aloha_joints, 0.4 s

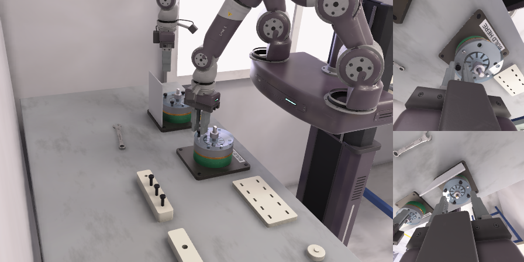R joints 33 15 22 110 0 33 -14, 348 -379 1053, 0 0 -100, -33 -94 0, 56. L joints -44 31 33 89 -1 27 -102, 347 -88 952, 1 0 -100, -55 84 -1, 20. Torso joints 802. Base. Camera 829 889 1527, -38 -79 -47, -91 41 6
[-0.772, 0.541, 0.572, 1.552, -0.016, 0.464, -1.777, 0.21, 0.582, 0.268, 0.377, 1.914, -0.002, 0.580, -0.241, 0.60, 0.802, 0.000, 0.000, 0.000]

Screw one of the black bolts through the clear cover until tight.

[-0.771, 0.543, 0.574, 1.546, -0.013, 0.470, -0.890, 0.21, 0.582, 0.268, 0.378, 1.914, -0.002, 0.580, -0.241, 0.60, 0.802, 0.000, 0.000, 0.000]
